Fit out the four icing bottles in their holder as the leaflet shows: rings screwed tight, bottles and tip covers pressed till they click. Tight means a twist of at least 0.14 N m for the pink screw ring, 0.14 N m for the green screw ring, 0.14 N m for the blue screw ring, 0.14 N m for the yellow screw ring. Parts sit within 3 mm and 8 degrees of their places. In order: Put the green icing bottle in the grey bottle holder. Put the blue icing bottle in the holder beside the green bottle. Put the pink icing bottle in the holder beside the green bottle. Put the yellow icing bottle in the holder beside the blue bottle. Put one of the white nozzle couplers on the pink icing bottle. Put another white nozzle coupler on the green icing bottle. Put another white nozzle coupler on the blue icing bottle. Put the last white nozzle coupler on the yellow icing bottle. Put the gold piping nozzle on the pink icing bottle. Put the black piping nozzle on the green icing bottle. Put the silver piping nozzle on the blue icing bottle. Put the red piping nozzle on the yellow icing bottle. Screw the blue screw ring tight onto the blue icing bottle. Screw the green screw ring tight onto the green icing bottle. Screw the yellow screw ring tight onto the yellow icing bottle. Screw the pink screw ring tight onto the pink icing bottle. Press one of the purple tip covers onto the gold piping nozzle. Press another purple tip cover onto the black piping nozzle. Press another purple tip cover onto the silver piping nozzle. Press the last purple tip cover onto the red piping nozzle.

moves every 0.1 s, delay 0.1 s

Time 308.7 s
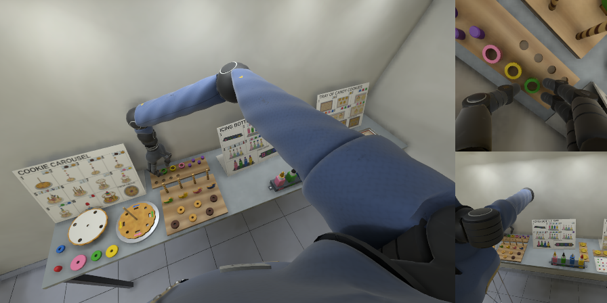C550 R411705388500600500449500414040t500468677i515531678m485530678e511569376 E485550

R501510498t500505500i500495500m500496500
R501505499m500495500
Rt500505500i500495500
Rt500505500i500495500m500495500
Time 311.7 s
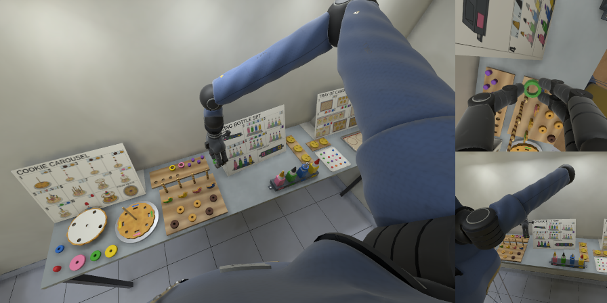C550 R494674382499600501568501426025t500476677i515523678m485524678e588526382 E485550

R562489495499466500500e547483485
R563491494500465499500e551486482
R563490495500465500500e551486479
R562493494500466499500e549490478
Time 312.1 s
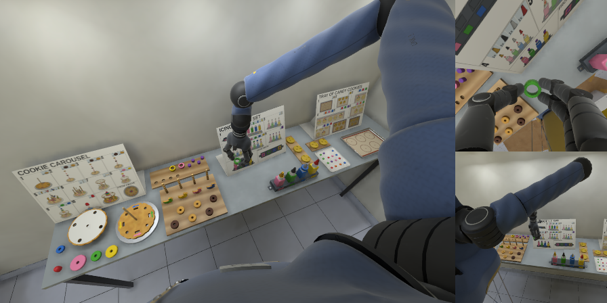C550 R520670380499600500595501469025t500476677i515523678m485524678e611519373 E485550

R563492495500466499500e550490475
R562493494500466499500e548492473
R562494494500465500500e548495470
R562496495500466500500e547497468
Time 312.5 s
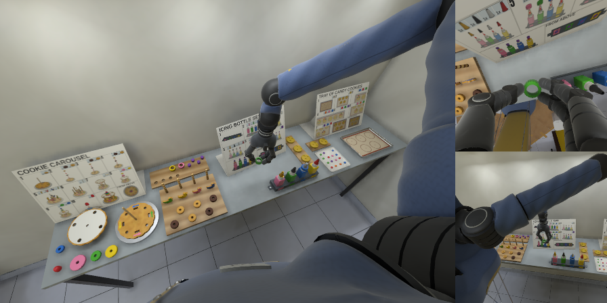C550 R546667378499600500598501519025t500476677i515523678m485524678e635515360 E485550

R562498495500469499500e545501467
R562500495500475499500e544507465
R561503495500481499500e545516463
R557509495500489499500e541524465
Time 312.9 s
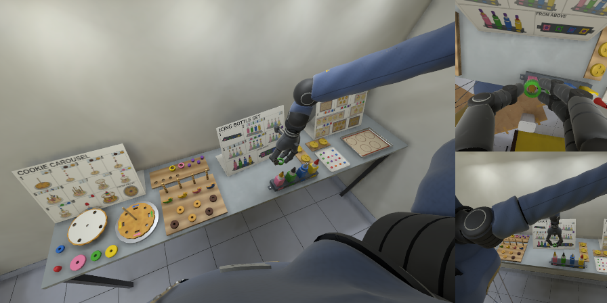C550 R576668377499600500583501556025t500476677i515523678m485524678e658518341 E485550

R549515495500495499500e532528471
R532518497e519526484
R515517499e507521497
R504510499e498510506
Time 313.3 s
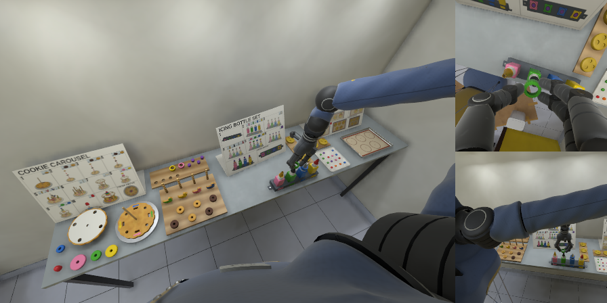C550 R587675376500600499582501558025t500476677i515523678m485524678e669530330 E485550

R500503499
hold
hold
hold
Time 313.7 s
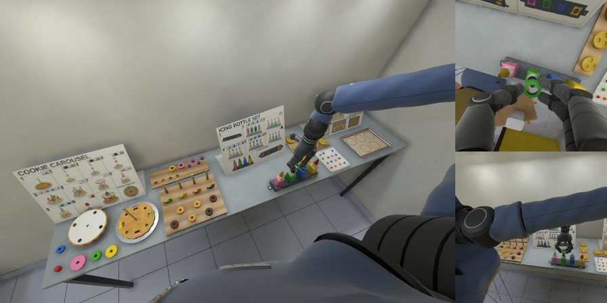C550 R587676376500600499582500558025t500476677i515523678m485524678e670531330 E485550

hold
R498499499
R497499499
hold
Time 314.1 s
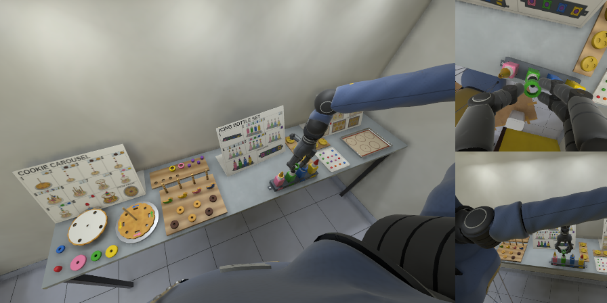C550 R587676376500600499582500558025t500476677i515523678m485524678e669531331 E485550

hold
hold
R501506499e498507505
R503513499e498516505
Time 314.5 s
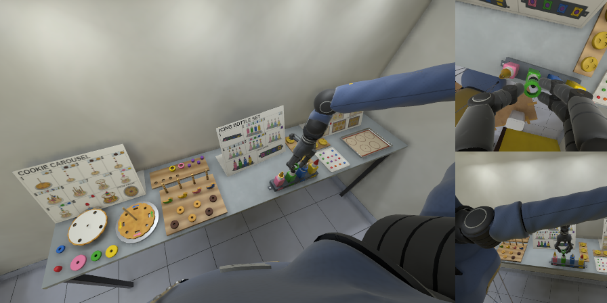C550 R587678376500600499582500557025t500476677i515523678m485524678e669532331 E485550

R503518499e497522506
R501519499e495520508
R500517499e495517508
R500512499501500500500e496510507
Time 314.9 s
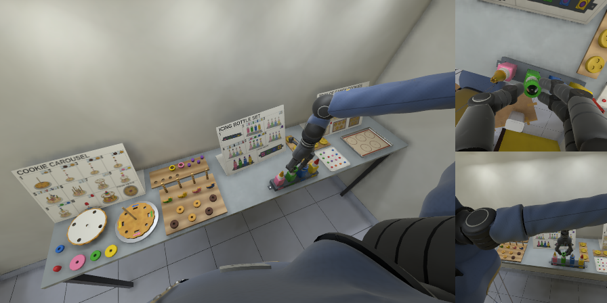C550 R587684376500600499582500558025t500476677i515523678m485524678e670539331 E485550

Re496505506
R500501498
hold
hold
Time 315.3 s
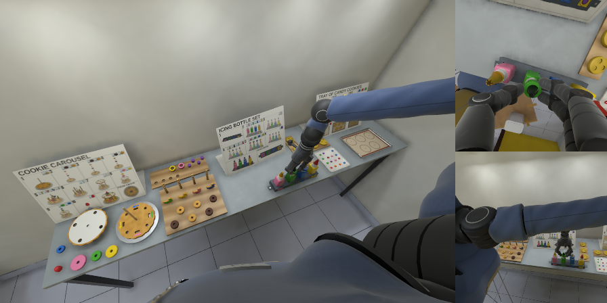C550 R587686376500600500582500558025t500476677i515523678m485524678e670542331 E485550

R500502499t500509497i500493498m500493498
R500503499500502500500t500511496i500491498m500491498e496508506
R500503499500512500500e501519501
R501502499500524500500t500511496i500491497m500490497
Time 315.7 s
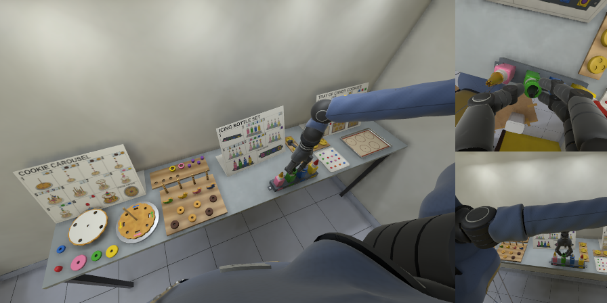C550 R587687376500600499586500552024t500477676i515524678m485525678e671545330 E485550

R501502500500536500500i500490497
R501500501500545500500i500493498m500492498
R501499500500549500500m500494498
R501499500500549500500
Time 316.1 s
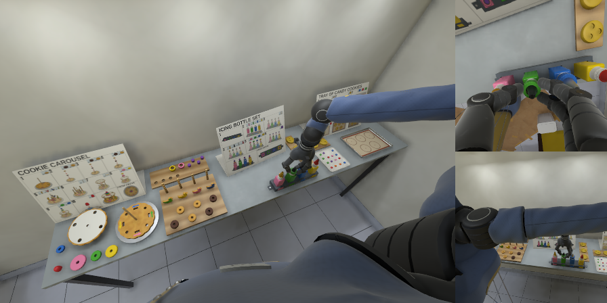C550 R587687376500600500600500494024t500475677i515521677m485522677e672548328 E485550

R501499501500549500500
R502499501500549500500
R502499501500549500500e496502505
R502499501500549500500
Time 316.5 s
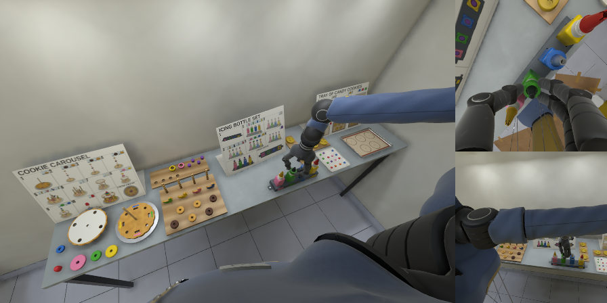C550 R587687377500600499565500424025t500475677i515522678m485523677e673550327 E485550

R502499501500549500500
R503499500500549500500e497502504
R503499500500549500500
R503499500500549500500
